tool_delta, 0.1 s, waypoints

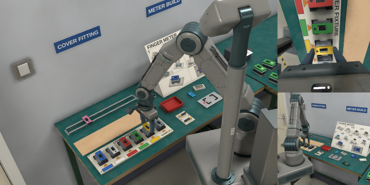R -48 1121 1129, 0 100 1, -59 -1 81, 59. Base. Camera 1174, -5 63 78, 100 8 0

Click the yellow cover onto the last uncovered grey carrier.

R500500517500500500490 B500500500
